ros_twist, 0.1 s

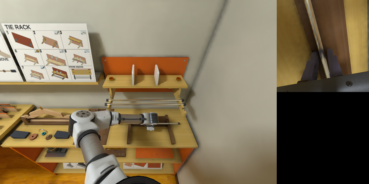R 749 -80 19, 47 0 -88, 88 -1 47, 20. Base. Head 0 39. Camera 256 0 731, 78 0 -63, 0 -100 0

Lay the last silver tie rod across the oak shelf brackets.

twist: {linear: {x: 0.000, y: 0.000, z: 0.000}, angular: {x: 0.00, y: 0.00, z: 0.00}}
gripper: {position: 0.000}
cmd_vel: {linear: {x: 0.000, y: 0.000}, angular: {z: 0.00}}
head: {pan: 0.00, tilt: 0.00}
